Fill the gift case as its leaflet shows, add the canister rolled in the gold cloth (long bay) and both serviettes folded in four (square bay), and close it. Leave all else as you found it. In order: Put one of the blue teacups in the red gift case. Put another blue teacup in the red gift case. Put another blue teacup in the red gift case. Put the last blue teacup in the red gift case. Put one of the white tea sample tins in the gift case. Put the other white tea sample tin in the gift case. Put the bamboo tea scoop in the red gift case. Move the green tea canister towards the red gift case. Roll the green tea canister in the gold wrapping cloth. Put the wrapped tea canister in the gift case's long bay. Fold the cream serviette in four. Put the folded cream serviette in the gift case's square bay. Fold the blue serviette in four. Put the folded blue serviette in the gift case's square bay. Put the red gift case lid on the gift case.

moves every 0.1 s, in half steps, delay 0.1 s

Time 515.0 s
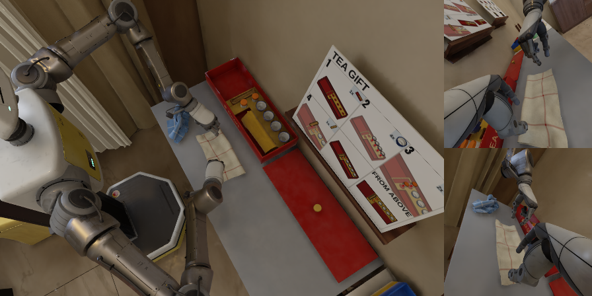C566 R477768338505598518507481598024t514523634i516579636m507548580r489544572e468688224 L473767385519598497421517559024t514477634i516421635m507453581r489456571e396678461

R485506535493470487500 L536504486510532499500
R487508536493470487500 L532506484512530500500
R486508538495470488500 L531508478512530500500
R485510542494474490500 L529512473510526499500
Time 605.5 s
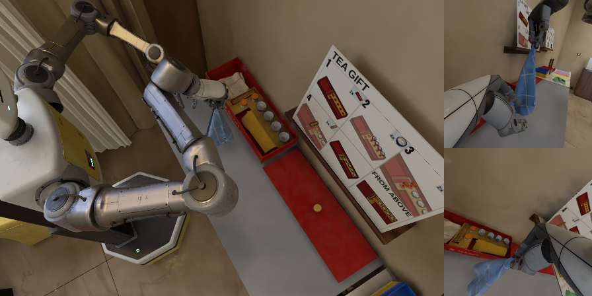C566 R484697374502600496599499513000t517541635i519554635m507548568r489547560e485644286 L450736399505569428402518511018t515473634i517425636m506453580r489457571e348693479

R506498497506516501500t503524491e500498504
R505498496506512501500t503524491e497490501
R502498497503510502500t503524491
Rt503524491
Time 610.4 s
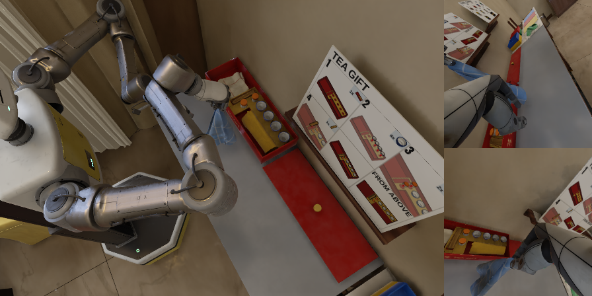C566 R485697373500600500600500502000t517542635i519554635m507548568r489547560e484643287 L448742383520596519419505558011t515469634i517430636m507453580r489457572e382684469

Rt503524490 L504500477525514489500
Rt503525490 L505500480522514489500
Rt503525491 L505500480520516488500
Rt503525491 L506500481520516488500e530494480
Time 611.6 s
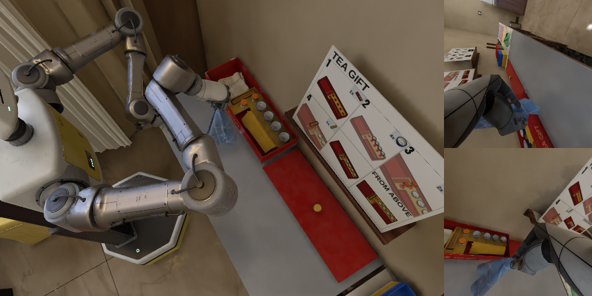C566 R485697373500600500600500502000t517541635i519554635m507548568r489547560e484643287 L456743373557570543444494583012t515469634i516429635m507453581r489457572e399686456

Rt503524490 L513510501519518487500
Rt503524490 L512510502517518486500
Rt503524490 L515514506513514489500e496502503
Rt503525490 L519514511e496498503
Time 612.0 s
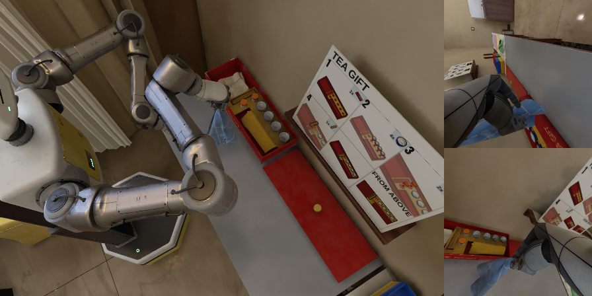C566 R485697373500600500600500502000t517541635i519554635m507548568r489547560e484643287 L460745373569558544455487588012t515469634i516429635m507453581r489457572e400687455

Rt503525491 L523514513e495500504
Rt503525491 L520512514e494506503
Rt503525490 L513508510e494506503
Rt503524490 Le497500501
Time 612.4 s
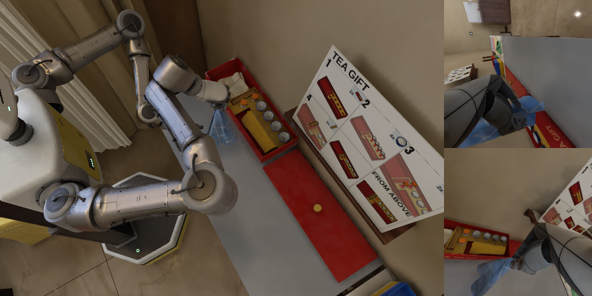C566 R485697373500600500600500502000t517542635i519554635m507548568r489547560e484643287 L465749376572555543457486589012t515469634i516429635m507453581r489457572e399687456

Rt503524490 L498500499
Rt503524490 L498498499501500498500
Rt503525490 L498498499
Rt503525491
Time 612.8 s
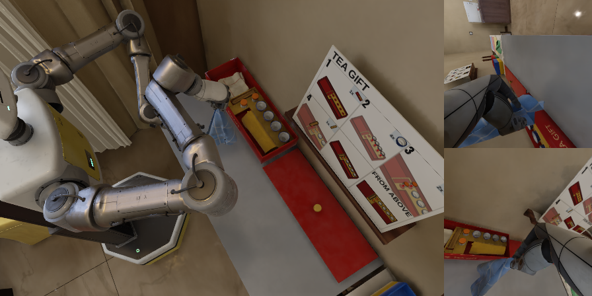C566 R485697373500600500600500502000t517541635i519554635m507548568r489547560e484643287 L466749376572555543457486589012t515469634i516429635m507453581r489457572e399687456

Rt503525491 L497498501
Rt503525490 L498498503
Rt503524490 L498498508
Rt503524490 L499498511
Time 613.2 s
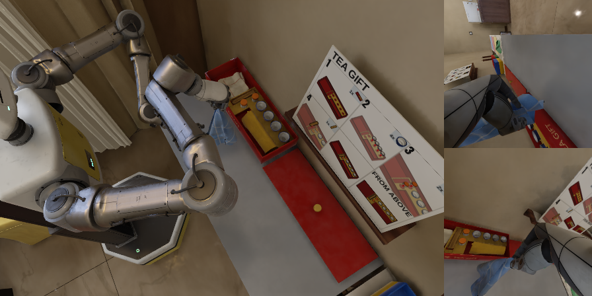C566 R485697373500600500600500502000t517542635i519554635m507548568r489547560e484643287 L466749377572554543457486589012t515469634i516429635m507453581r489457572e399687456

Rt503524490 L499498513498502499500
Rt503525490 L498498515
Rt503525491 L497498517
Rt503525491 L497498514
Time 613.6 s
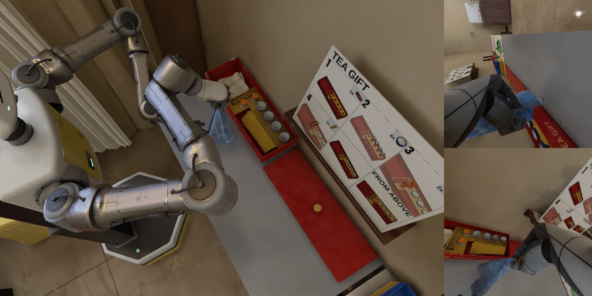C566 R485697373500600500600500502000t517541635i519554635m507548568r489547560e484643287 L466749380572554542458486590012t515469634i516429635m507453581r489457572e396687459

Rt503525490 L496498511
Rt503524490 L497498510
Rt503524490 L499498506
Rt503524490
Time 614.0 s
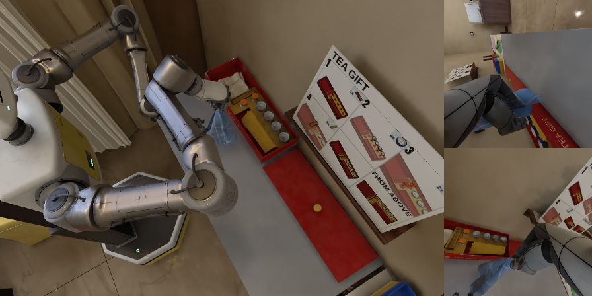C566 R485697373500600500600500502000t517541635i519554635m507548568r489547560e484643287 L466749383572554542458486590012t515469634i516429635m507453581r489457572e393686461

Rt503525490
Rt503525491
Rt503525491
Rt503525490
Rt503524490
Rt503524490
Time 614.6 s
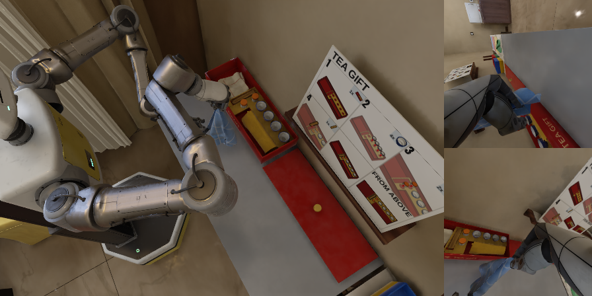C566 R485697373500600500600500502000t517542635i519554635m507548568r489547560e484643287 L466749383572555542458486590012t515469634i516429635m507453581r489457572e393686461

Rt503524490
Rt503525490
Rt503525491
Rt503525491
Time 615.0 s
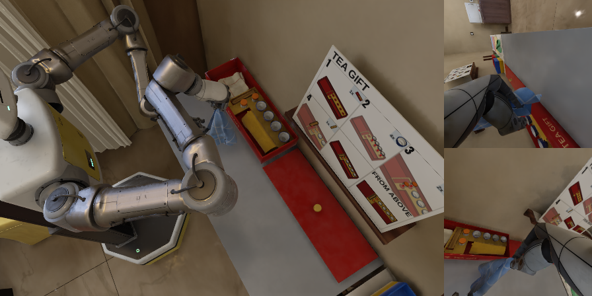C566 R485697373500600500600500502000t517541635i519554635m507548568r489547560e484643287 L466749383572555542458486590012t515469634i516429635m507453581r489457572e393686461

Rt503525490
Rt503524490 L500498500
Rt503524490 L502500501
Rt503524490 L503500502
Rt503525490 L505500503
Rt503525491 L508498502
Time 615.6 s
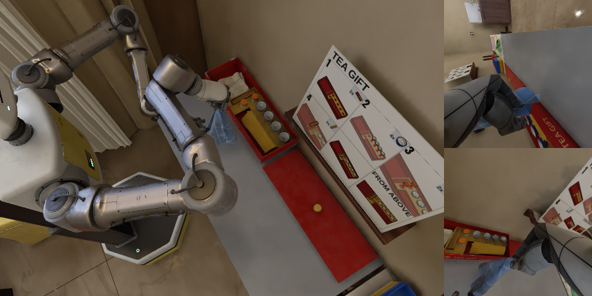C566 R485697373500600500600500502000t517541635i519554635m507548568r489547560e484643287 L466749383572555542458486590012t515469634i516429635m507453581r489457572e393686461

Rt503525491 L508498502
Rt503525490 L503500502
Rt503524490 L502500501
Rt503524490
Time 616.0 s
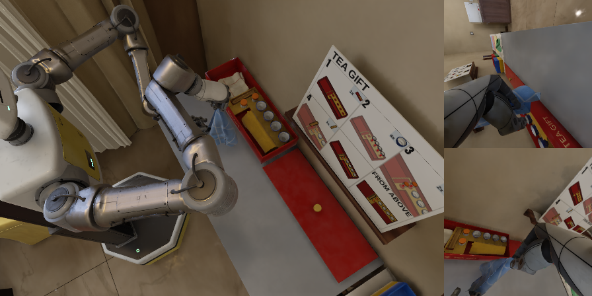C566 R485697373500600500600500502000t517542635i519554635m507548568r489547560e484643287 L468749384572555542458486590012t515469634i516429635m507453581r489457572e393686461

Rt503524490 L500498500
Rt503525490
Rt503525491
Rt503525491
Rt503525490
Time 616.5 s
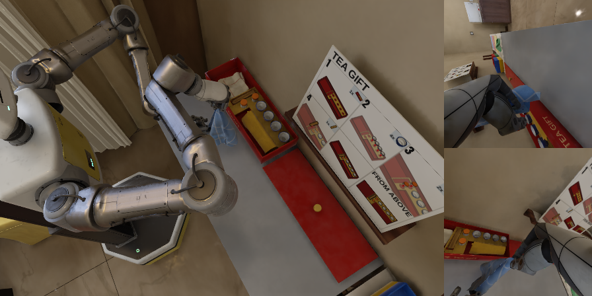C566 R485697373500600500600500502000t517541635i519554635m507548568r489547560e484643287 L469749384572555542458486590012t515469634i516429635m507453581r489457572e393686461

Rt503524490
Rt503524490
Rt503524490
Rt503525490
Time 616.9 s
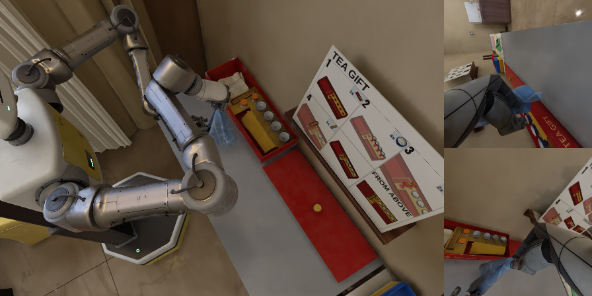C566 R485697373500600500600500502000t517541635i519554635m507548568r489547560e484643287 L469749384572555542458486590012t515469634i516429635m507453581r489457572e393686461

Rt503525491 Lt500499500i500501500
Rt503525491 L499498497t501496500i500505500
Rt503525490 L500498496t501495500e507494495
Rt503524490 L501500494i500505500
